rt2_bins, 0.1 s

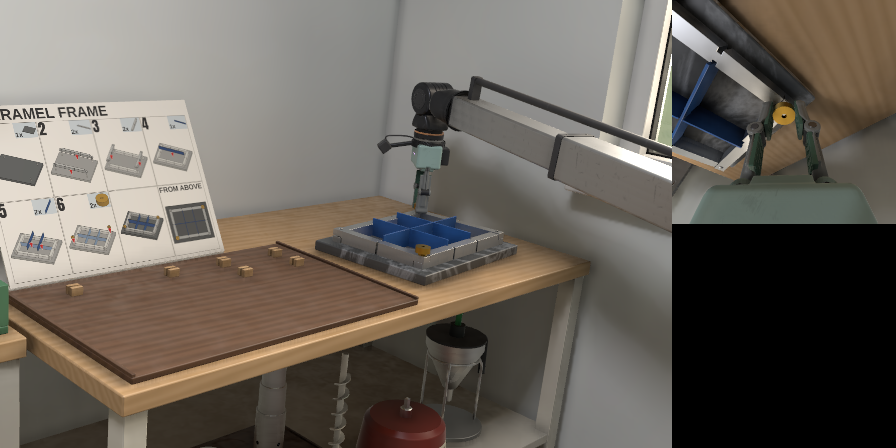R 1055 -279 63, 1 -1 -100, 77 -64 1, 26. Base. Camera -150 1242 521, 67 -70 -26, -70 -70 9

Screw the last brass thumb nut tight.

0 128 128 128 128 128 128 145 128 128 128
